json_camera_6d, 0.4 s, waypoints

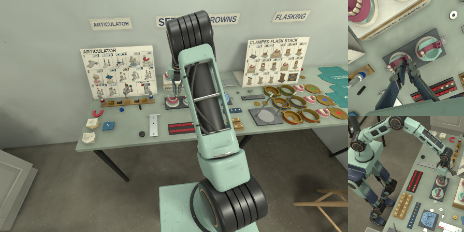R 19 -141 860, -1 61 79, 99 11 -7, 8. Base. Camera 675, 0 -61 -79
{"arm": {"position": [0.019, -0.141, 0.860], "rotation": [0.129, -0.784, 0.608, 0.992, 0.108, -0.072], "gripper": 0.008}, "base": [0.000, 0.000, 0.000]}

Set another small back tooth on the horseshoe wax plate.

{"arm": {"position": [0.018, -0.132, 0.870], "rotation": [0.131, -0.783, 0.607, 0.991, 0.109, -0.073], "gripper": 0.009}, "base": [0.000, 0.000, 0.000]}
